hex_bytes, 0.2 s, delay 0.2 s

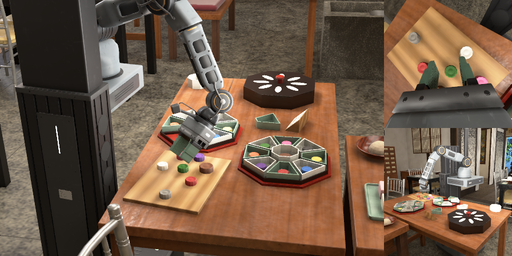R -49 764 1462, -60 70 -37, -52 1 85, 45. Base. Camera 834, -1 42 91, 100 2 0

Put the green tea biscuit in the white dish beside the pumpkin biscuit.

7B280084A8008008008C4800800800
